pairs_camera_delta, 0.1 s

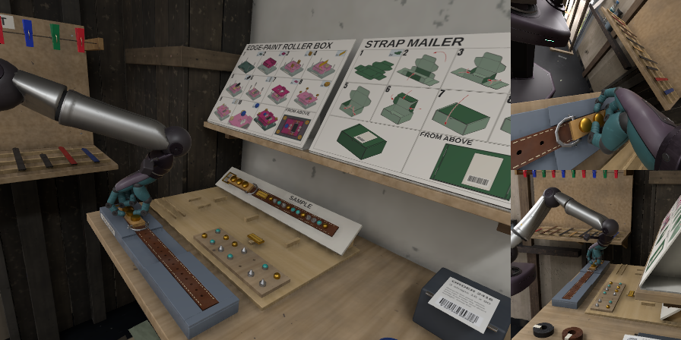R -324 122 761, -8 95 29, -99 -10 5, 7, tips 16 32 106, 23 65 109, 6 43 64, -10 41 57, -21 40 52. Base. Camera 402, 8 -95 -30

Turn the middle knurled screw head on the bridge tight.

position x=-1 y=-2 z=+5 rotation rx=+0.4 ry=+0.7 rz=+0.2 grip=-7 thumb thumb_x=+6 thumb_y=+18 thumb_z=-9 index index_x=-2 index_y=-20 index_z=-13 middle middle_x=+0 middle_y=+1 middle_z=-1 ring ring_x=+0 ring_y=+0 ring_z=+0 little little_x=+0 little_y=+1 little_z=-1 | base forward=+0 left=+0 turn_left=+0.0
